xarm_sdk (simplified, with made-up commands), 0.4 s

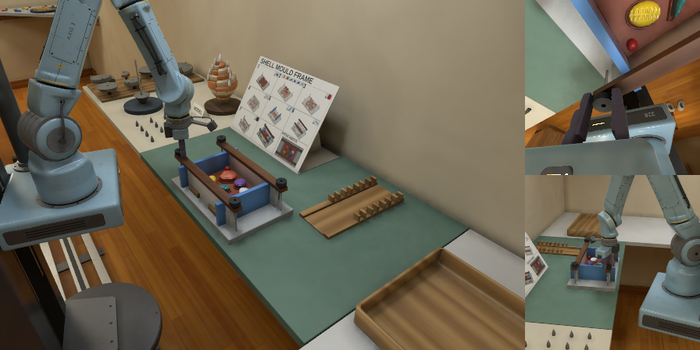R 378 10 118, 0 0 -100, -11 -99 0, 27. Base. Camera 265 -961 657, 29 79 -55, 94 -35 0
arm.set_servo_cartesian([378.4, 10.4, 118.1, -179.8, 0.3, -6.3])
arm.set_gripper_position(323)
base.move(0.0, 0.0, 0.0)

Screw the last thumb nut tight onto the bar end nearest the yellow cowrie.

arm.set_servo_cartesian([367.9, 18.6, 118.1, -179.5, 1.7, -11.8])
arm.set_gripper_position(0)
